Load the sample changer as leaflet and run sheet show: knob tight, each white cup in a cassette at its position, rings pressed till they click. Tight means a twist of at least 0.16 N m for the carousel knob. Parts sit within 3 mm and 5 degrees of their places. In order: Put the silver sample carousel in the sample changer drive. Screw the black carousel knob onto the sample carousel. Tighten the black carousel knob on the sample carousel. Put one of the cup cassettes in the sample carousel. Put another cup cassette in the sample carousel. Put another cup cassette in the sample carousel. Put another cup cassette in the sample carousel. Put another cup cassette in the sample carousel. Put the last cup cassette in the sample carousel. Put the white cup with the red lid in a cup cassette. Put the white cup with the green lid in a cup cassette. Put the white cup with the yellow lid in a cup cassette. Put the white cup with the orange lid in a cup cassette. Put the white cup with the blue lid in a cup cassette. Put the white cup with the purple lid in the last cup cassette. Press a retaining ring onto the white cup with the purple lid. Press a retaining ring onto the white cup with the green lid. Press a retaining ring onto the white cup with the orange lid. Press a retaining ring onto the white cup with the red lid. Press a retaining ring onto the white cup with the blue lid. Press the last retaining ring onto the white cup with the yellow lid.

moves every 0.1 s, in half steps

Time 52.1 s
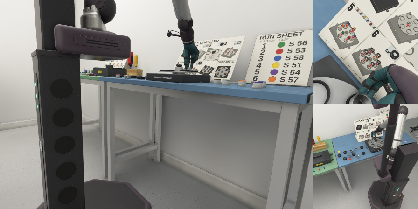C510 R543492511500600500551500586031t515523624i524569625m506570625r490543556l478542551e499376436

R501510498
R498506499
R498504499
hold
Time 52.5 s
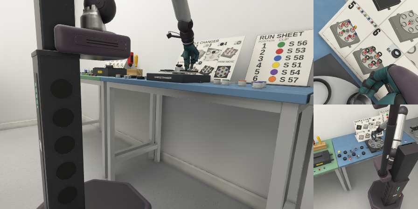C510 R544494511500600500551500586031t514523624i524569625m506570625r490543556l478542551e500377436

hold
R499500497t502521495i498490498m500489497
R499496497t501507499i499496499m500496499
R499486497t500499500i500501500m500501500
R498474499t500497500i500503500m500503500
R489466507t500496500i500505500m500505500
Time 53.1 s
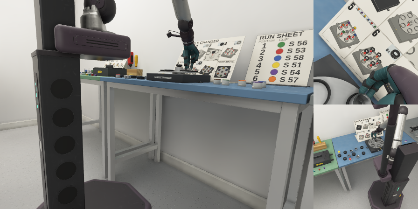C510 R543492511500600500551500586036t514521624i524571625m506572626r490543556l478542551e499376435

R478466516t500488500i500514500m500513500r500498504l500498504
R454476533t501490500i500511500m500510500l500499503
R432486549500498500500r500498507l501498506
R409498567500496500500t500499500i499501500r500500504
